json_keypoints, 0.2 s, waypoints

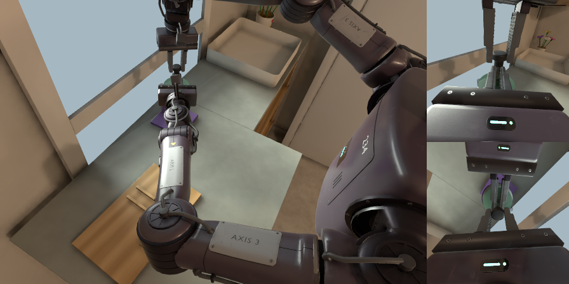R 647 -198 243, 0 0 -100, 72 69 0, 27. L 645 -196 206, 56 -83 -9, -83 -56 0, 7. Base. Camera 269 406 757, 21 -60 -77, -88 -46 12
{"right": {"points": [646.8, -198.6, 363.1, 629.8, -214.1, 243.0, 663.5, -182.0, 243.1]}, "left": {"points": [578.0, -96.4, 216.7, 633.5, -203.0, 205.6, 655.8, -188.1, 205.5]}, "base": [0.0, 0.0, 0.000]}

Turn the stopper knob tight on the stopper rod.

{"right": {"points": [647.2, -198.7, 363.4, 631.6, -212.8, 243.3, 662.8, -183.7, 243.4]}, "left": {"points": [577.2, -96.3, 215.9, 635.6, -201.1, 205.0, 652.2, -189.9, 205.0]}}
